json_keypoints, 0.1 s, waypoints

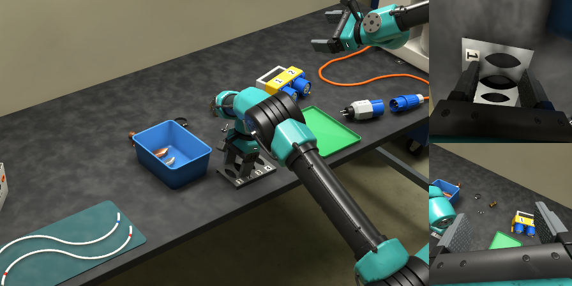R 632 -272 411, 93 18 -30, 30 -87 39, 94. L 707 -35 32, 3 22 -97, 99 -14 0, 61. Camera -374 1176 1309, 56 -58 -59, -70 -71 3
{"right": {"points": [520.2, -293.8, 447.9, 615.5, -222.3, 389.1, 649.2, -321.8, 433.4]}, "left": {"points": [703.6, -61.9, 148.7, 747.3, -40.5, 31.7, 667.0, -29.5, 31.8]}}

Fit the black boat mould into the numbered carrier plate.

{"left": {"points": [703.6, -62.4, 148.8, 751.8, -41.5, 31.9, 662.7, -28.5, 32.2]}}
